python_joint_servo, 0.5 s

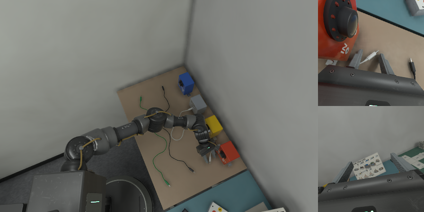R joints 5 73 47 142 -65 -22 -54, 472 -446 509, 99 13 -7, 12 -98 -13, 110. L joints 61 31 -65 45 -57 10 -149, 684 266 16, 29 -56 -78, -89 -46 0, 48. Torso joints 770. Base. Camera 396 77 1200, 0 43 -90, 100 -7 -3
right.servo_j([0.082, 1.278, 0.813, 2.476, -1.127, -0.386, -0.943])
right.gripper.move(0.110)
left.servo_j([1.063, 0.538, -1.138, 0.787, -0.990, 0.176, -2.596])
left.gripper.move(0.048)
torso.move(0.770)
base.move(0.000, 0.000, 0.000)

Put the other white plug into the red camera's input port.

right.servo_j([0.082, 1.278, 0.812, 2.476, -1.127, -0.387, -0.943])
left.servo_j([1.063, 0.536, -1.139, 0.786, -0.991, 0.175, -2.595])
left.gripper.move(0.008)
